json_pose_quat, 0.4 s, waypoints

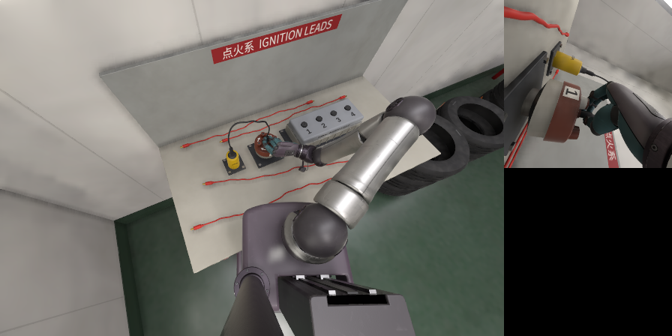R 480 73 122, 80 58 -14, -54 80 24, 7, tips 9 36 123, 24 55 124, 6 60 126, -10 42 56, -22 42 51. Base. Camera 1 152 837, 43 -1 -90, -2 -100 0
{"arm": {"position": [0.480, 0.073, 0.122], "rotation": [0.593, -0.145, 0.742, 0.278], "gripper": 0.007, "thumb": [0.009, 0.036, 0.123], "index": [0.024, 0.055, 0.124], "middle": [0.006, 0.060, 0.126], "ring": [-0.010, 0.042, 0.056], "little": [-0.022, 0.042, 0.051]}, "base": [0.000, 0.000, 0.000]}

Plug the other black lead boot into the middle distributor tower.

{"arm": {"position": [0.480, 0.070, 0.111], "rotation": [0.585, -0.137, 0.749, 0.279], "gripper": 0.000, "thumb": [0.024, 0.087, 0.086], "index": [0.018, 0.030, 0.110], "middle": [0.004, 0.029, 0.105], "ring": [-0.010, 0.043, 0.056], "little": [-0.021, 0.042, 0.051]}}
